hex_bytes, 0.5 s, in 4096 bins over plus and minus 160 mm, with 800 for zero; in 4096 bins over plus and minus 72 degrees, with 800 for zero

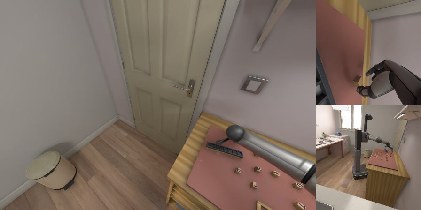R 439 541 352, 57 81 -13, 23 0 97, 19, tips 13 17 105, 12 61 106, 6 36 62, -8 33 56. Base. Head 0 40. Camera 1440, 0 64 76, 100 0 0

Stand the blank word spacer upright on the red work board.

8348088C07F28007EAF3D80283E7ED80E7A17ED8008008008008017F3800800800800800
